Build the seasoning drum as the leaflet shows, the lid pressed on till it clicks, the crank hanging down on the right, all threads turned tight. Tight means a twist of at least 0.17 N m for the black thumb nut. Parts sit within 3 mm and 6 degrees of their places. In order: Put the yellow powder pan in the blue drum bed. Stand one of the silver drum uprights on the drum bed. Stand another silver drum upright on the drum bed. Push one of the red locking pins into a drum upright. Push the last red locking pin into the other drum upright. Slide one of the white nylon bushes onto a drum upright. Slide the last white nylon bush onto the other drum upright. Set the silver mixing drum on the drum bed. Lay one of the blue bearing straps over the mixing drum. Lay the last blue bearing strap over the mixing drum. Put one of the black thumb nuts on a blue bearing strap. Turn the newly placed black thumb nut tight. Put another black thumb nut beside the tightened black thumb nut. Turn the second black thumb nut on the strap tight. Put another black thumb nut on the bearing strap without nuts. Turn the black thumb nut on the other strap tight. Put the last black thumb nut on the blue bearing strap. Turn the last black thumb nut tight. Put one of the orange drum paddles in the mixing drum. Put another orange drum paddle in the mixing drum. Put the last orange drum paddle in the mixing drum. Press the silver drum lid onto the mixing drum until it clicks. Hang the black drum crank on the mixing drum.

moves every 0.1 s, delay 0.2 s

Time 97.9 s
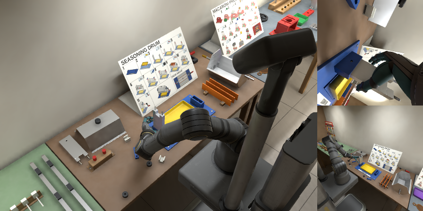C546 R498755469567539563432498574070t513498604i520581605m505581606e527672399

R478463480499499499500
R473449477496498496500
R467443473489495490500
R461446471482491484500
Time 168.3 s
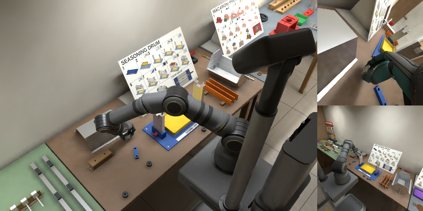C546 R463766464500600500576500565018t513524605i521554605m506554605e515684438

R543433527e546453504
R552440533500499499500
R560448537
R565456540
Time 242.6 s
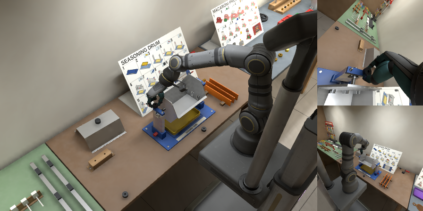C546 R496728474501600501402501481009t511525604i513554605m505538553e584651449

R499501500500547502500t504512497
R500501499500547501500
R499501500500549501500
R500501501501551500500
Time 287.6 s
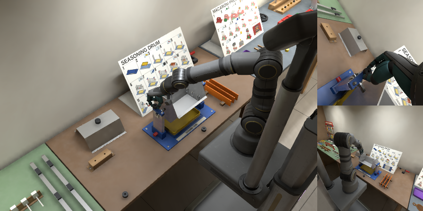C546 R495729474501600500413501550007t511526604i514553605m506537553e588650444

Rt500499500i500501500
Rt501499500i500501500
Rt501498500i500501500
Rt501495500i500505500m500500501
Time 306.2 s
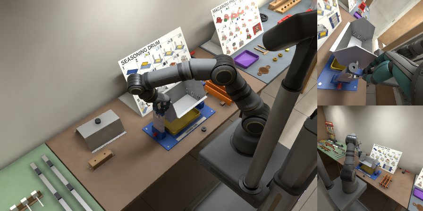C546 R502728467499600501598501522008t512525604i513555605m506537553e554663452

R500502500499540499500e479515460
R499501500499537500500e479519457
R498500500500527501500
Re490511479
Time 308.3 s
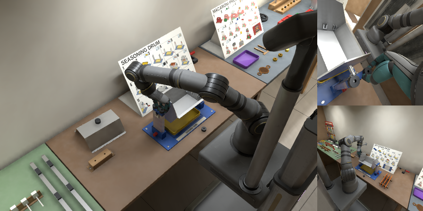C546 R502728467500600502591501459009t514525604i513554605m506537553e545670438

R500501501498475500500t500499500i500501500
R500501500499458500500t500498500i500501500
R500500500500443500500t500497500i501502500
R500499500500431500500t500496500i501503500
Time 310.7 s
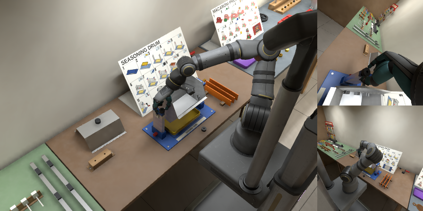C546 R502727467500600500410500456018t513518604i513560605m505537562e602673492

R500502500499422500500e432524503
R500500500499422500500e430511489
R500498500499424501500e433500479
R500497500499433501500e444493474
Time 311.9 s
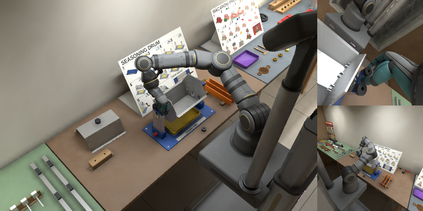C546 R502729467501600499558499418017t513519604i513560605m505537562e562689494

R501497500501505501500t500504500i500497500
R501497500501514501500
R501498500501524500500t500505500i500497501
R501499501501542500500t500504500i500497500
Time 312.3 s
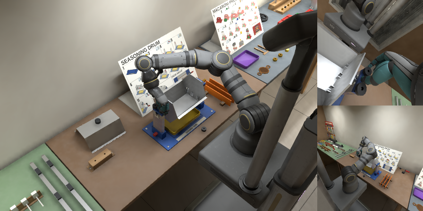C546 R502729467500600500557500418016t513519605i513560605m505537562e562689494

R501499501500557500500t500499500i500496500e551479510
R501499501500569501500t500499500i500495500
R501499501499575501500
R500499501499577501500t500505499i500498499
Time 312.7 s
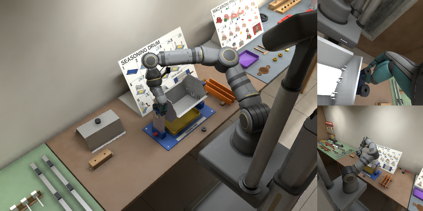C546 R502728467500600501525501403011t513523605i513556605m505537562e571686497

R500500501499577501500t501511498i501493498m500500498
R500499501499577502500t502515496i502488496m500500497
R500499500499577502500
R500499500499575502500t501514496i501486496m500500497
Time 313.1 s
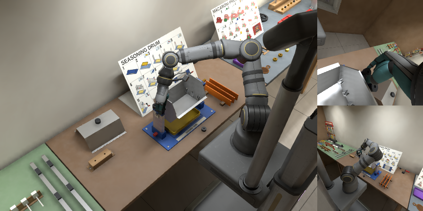C546 R502728467500600502448502414011t512523604i513555605m505537562e591674493

R501500500499573501500t502514496e512452405
R501502501499569501500m500500497
R500504501499566501500
R500505500498564500500
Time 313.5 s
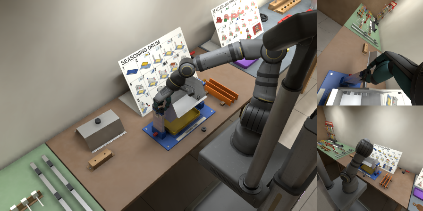C546 R502727467500600502402500478008t512525604i513554605m505537558e602656469

R500504500499566500500m500500498
R499503501499568501500t502510497i502489496m500500498
R499501502501572501500t502511497i502488496m500500498
R499501502501575502500t502512497i502487496m500501498
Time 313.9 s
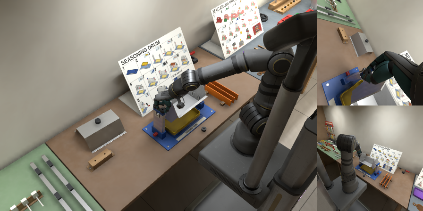C546 R503728466501600500411501545008t513525604i513554605m505537556e599650448

R500500502501577501500
R500500501501578501500
R501501500501578500500e437516485
R501501500501578500500
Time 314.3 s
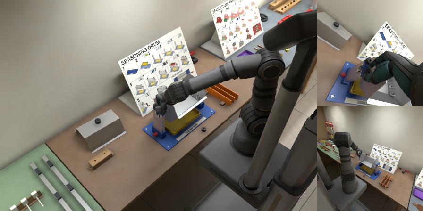C546 R502728467500600499467501594008t513525604i513554605m505538553e586650443

R502501499501577499500
R501501498500577499500
R501501498500577500500
R501501498499577500500
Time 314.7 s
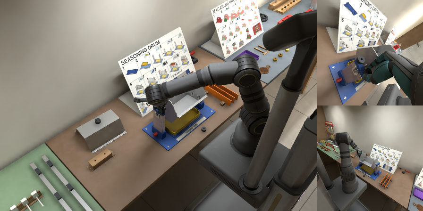C546 R502728467499600500547500588008t513525604i513554605m505538553e567655439

R501500498499577500500
R500500499499575500500
R500501499499566499500e477520501
R500501499498553499500e479520486
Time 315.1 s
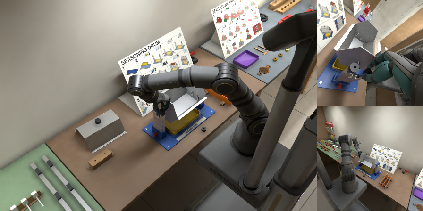C546 R503728467499600501596501526008t513525604i513554605m505538553e553663441

R499500499499534500500
hold
Re497504491
hold
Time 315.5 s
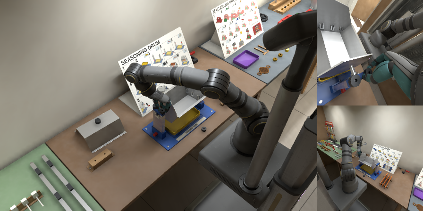C546 R503728467501600501594499465008t513525604i513553605m505538553e546669440

R499500498499500501500
hold
hold
Rt500512496i501488496
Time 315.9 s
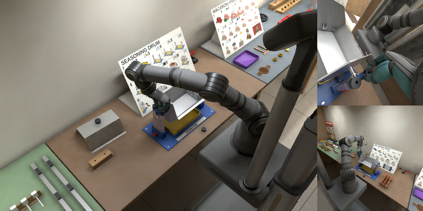C546 R503728467501600501591500459008t513525604i513553605m505538553e545670438

R498500497499497501500t500506499i501494499
R498500496498494501500t500499500i501500500
R498500496498485502500i500501500
R498500497498475501500t500499500i500502500
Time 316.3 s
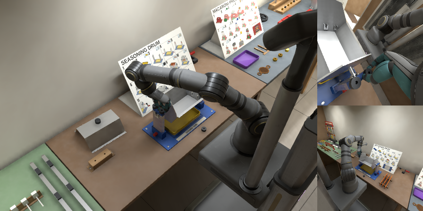C546 R503728467501600501591500459009t513525604i513553605m505538553e545670438

R499499498499457501500t499499500i499502500
R499498499500442501500t499497500i500503500
R500498498500430501500t498495500i500505500m500499504
R500497499500424501500t499496500m500499506
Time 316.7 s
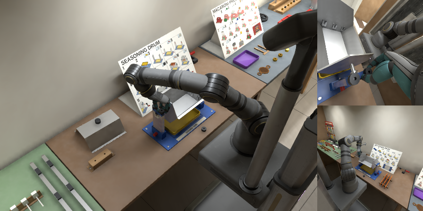C546 R502729467500600500598500479012t514522605i513556605m505538553e546670437

R500497499500422501500i500502500m500499506
R500497500500421500500m500500505
R500497499501421500500
R500497499501421500500m500500502
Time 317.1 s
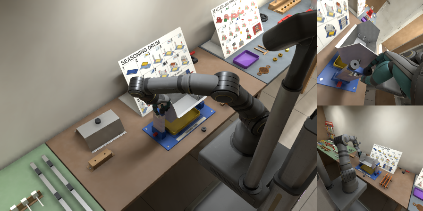C546 R502729466499600499586501551018t513518605i513561605m505537558e555663431

R500498498501421501500
R500498499500422501500m500500501
R500499499500422501500
R500499499500422501500
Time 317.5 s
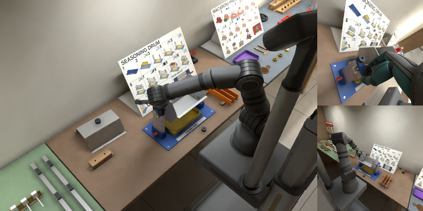C546 R502729467499600499521501598018t513518605i513561605m505536561e573653435

R500500499501422501500e556500544
R501499499501423501500
R501499500501423501500e540513556
R500497501500424502500
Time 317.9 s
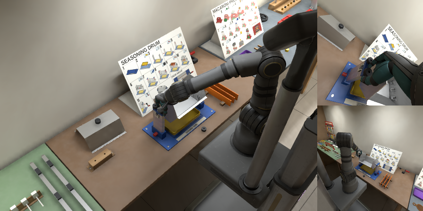C546 R502729466500600499442501582018t513518605i513561605m505536562e591650448

R500498502500424502500e522545600
R499501502500424501500
R500505502500423500500
R499507501500422500500
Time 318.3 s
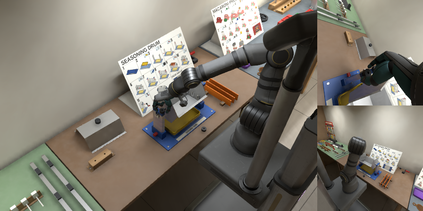C546 R502727466499600500401499515018t513518605i513561605m505536562e603655467

R500506500500422500500
R500504500499422500500
R500503500500422500500e436541519
R500501500500422500500e431523502
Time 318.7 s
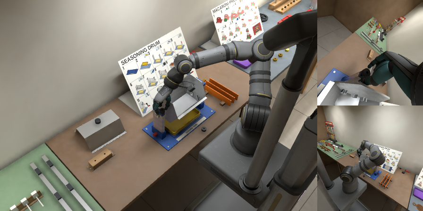C546 R502728466499600500421500438018t513518605i513561605m505536562e598679497

R500500500500422500500e430508488
R500499500500424501500e433497478
R500498500500433501500e443493475
R500497500500446501500
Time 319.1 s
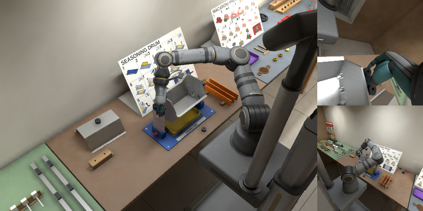C546 R502729466499600500492500400018t513518605i513561605m505536562e579690502

R501496500500465500500
R501497501501481500500
hold
hold
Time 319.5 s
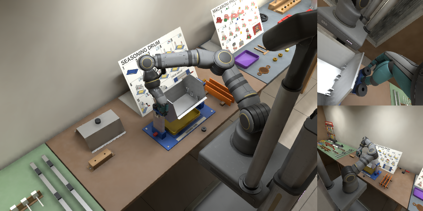C546 R502729466499600499552499415018t513518605i513561605m505536562e564690495

hold
hold
hold
R501499501500502500500t500505500i500496500
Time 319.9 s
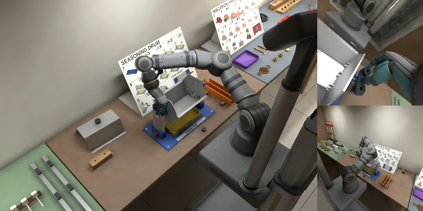C546 R502729466499600499558500419018t513518605i513561605m505536562e562689495

R501499502501506499500i500495500
R501499502501514499500t500505500i500495500
R501499502500525499500t500505500i500495500
R501499502500542500500t499500500i500497500
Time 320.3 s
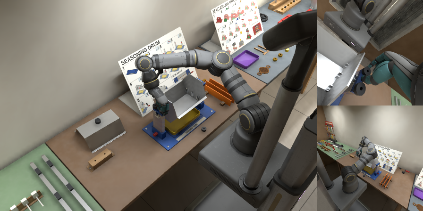C546 R502729466499600500557500418013t513521605i513558605m505536562e562689495

R501499501500557500500t500504499i500495499
R501499501500569500500t502509497i501491497m500500498
R501499501499574501500t504514496i502487496m500500497
R501499501499577501500
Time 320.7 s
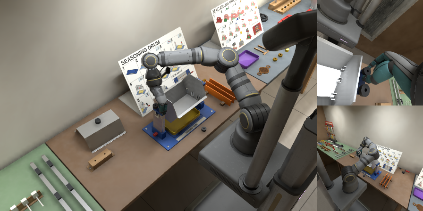C546 R502729467500600501525501403011t511522605i513555606m505536562e571686497

R501499500499577501500t504514496m500500497
R501498500499578501500i501488496
R501498500499577501500m500500497
R501498500499576501500
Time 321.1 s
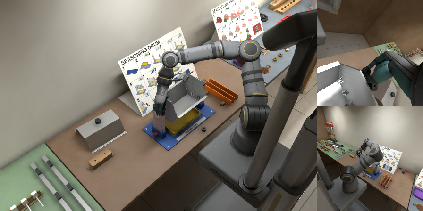C546 R502728467500600501448501414009t512524604i514554605m505537559e591675495

R501499500499573501500e512447402
R500501500499570501500m500500498
R500503499499567500500e490475419
R500504499499566500500
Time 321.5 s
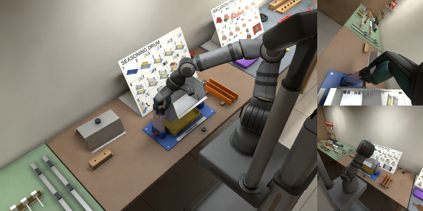C546 R503727467500600501402500478009t512524604i513554605m505537556e602657471

R500504499499567500500m500501498
R499502500500570501500
R498501501501573501500
R498501501502575501500
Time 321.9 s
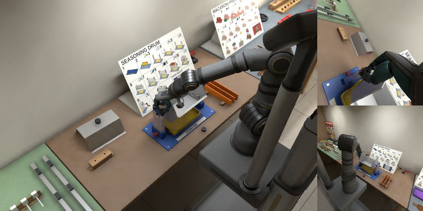C546 R503728467501600499411501546009t512524604i513554605m506537554e599650449

R498500501502577500500
R499500500502577500500
R500501500501578500500
R500501500501578500500e437521485
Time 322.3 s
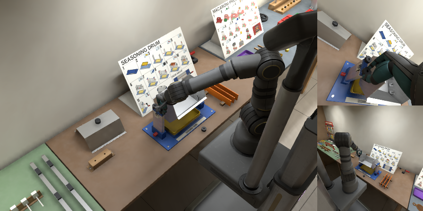C546 R503728467500600499469501595009t512524604i513554605m506538553e585650443

R500501500501578499500
R499501500500577499500
R499501500500577499500
R499501501500577499500
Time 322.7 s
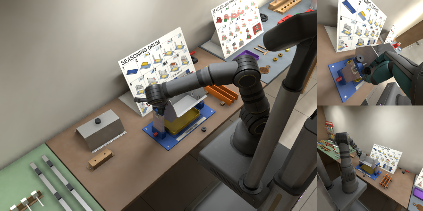C546 R503728467499600499549501587009t512524604i513554605m506538553e567655439

R500501501500577499500
R500501501499574499500
R500501501499565499500e478519504
R500501502499551499500e481519489
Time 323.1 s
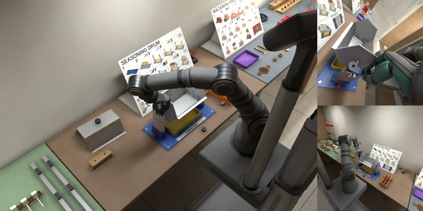C546 R503728466499600500597501524009t512524604i513554605m506538553e552664440

R499500501500532500500
hold
hold
hold
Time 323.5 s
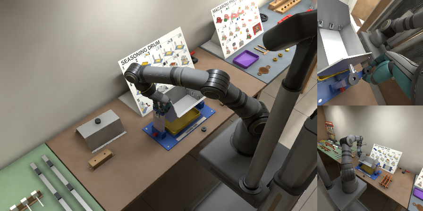C546 R503729467500600500594500465009t512524604i513554605m506538553e546669440

hold
hold
Rt504512497
R500501502499498500500t502506499i501494499
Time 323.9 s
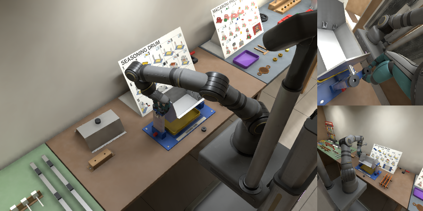C546 R502728466500600501592500460009t512524604i513554605m506538553e546670439

R500501503499494499500t499500500i500501500
R500502503499486499500t500499500
R500501502500475500500t500498500i500501500
R501500501500457500500t500497500i500501500
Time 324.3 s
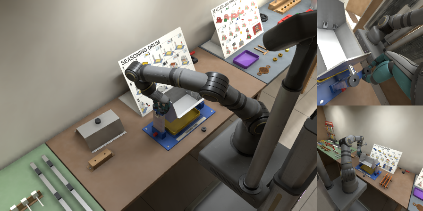C546 R502728467500600500592500461010t512524604i513555605m506538553e546670439

R501499500500441501500t500497500i500502500
R501499501500429500500t500497500i500502500
R500499501500423500500m500500501e536474480
R500499501500420500500m500499504
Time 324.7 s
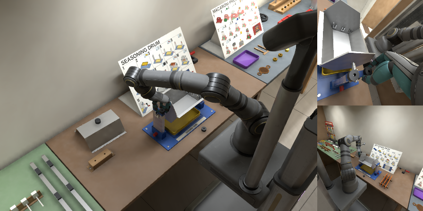C546 R502729467500600500600500496014t512521604i512558605m506538553e547669436

R500499500500419500500t501499500m500498506
R500499500500419500500m500499506
R500499500500419500500i501501500
R500499500501419500500
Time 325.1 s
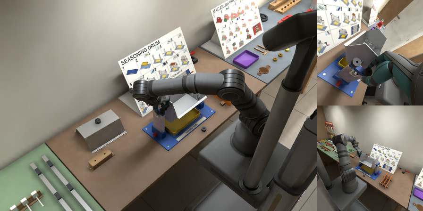C546 R502729467500600499571501570016t512519604i512559605m506536557e560660431

R500500500500419501500t500499500i500501500m500500502
R501500499500420501500m500500502
R501500499500420501500
R501500499500420501500e555502544
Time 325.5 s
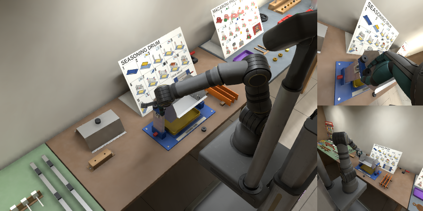C546 R502729467501600499494501600017t513519604i513560605m506536560e579651439

R501499500500420501500
R500498500500420501500e538518566
R499498502500421502500
R500499502499421502500e515557612
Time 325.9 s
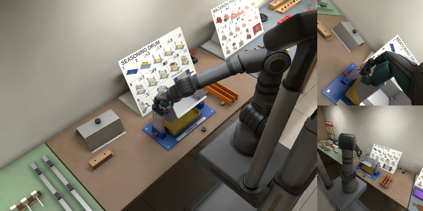C546 R503729467501600499421502561017t513518604i512560605m506536562e596650452

R500503502499420501500
R500506501499419499500
R499507500499419499500
R500505500499419500500
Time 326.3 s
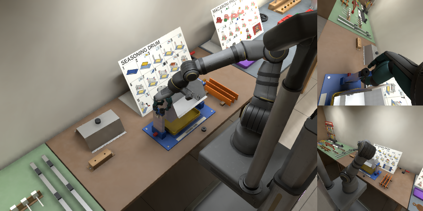C546 R503727467500600500402500482018t513518604i513561605m506536562e604663481

R500504500499419500500e435553528
R501503501499419500500e431530507
R500501500499419500500e428513491
R500499500499420500500e429501479
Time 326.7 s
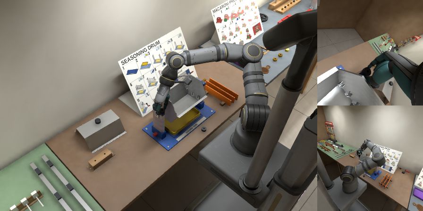C546 R502729467501600500449501414017t513518604i513561605m506536562e590687502

R500497500499422501500e434494471
R500497500500432501500
R500496501500445501500
R500497501500464500500
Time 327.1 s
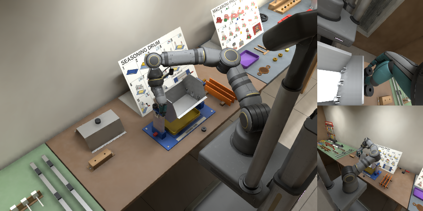C546 R502730467500600500531499405018t513518604i513561605m506536562e569690498

hold
hold
R500498501
Rt498498501
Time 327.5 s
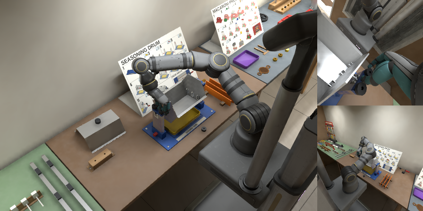C546 R503729467501600499572499430016t514519604i513561605m506536562e559690493

R500498501501500501500
hold
R500499501t498497500
hold
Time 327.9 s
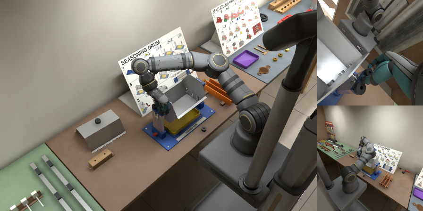C546 R503729467500600499573499432016t513519605i513561605m506536562e558690492

R500499500500501500500t499505500i500495500
R500499499500503500500t500505500
R500499498500508500500t500505500i500494500e505492499
R500499499501517500500t500505500i500498500
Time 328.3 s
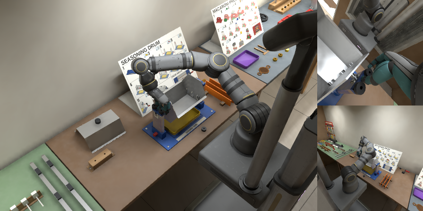C546 R503729467500600500573500432015t513520605i513560606m506536562e558690492

R500499500501531500500t501504499i501495499
R501500501500550500500t501509497i501491497m500500498
R501499501500565501500t502514495i502486495m500500497
R501499501499574501500
